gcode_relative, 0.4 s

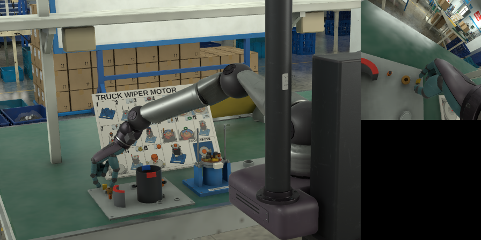R 674 337 20, 0 3 -100, 34 94 3, 14, tips 15 27 124, 15 67 125, 6 43 74, -10 40 66, -22 39 60. Base. Camera -1074 771 662, 90 -36 -24, -38 -93 -3

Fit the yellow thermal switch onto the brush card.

G91 G1 X-0.4 Y0.0 Z-0.1 A-0.1 B0.1 C0.0 S4.3
M100 (thumb) 0.2 7.2 0.0
M100 (index) 0.8 -5.4 0.2
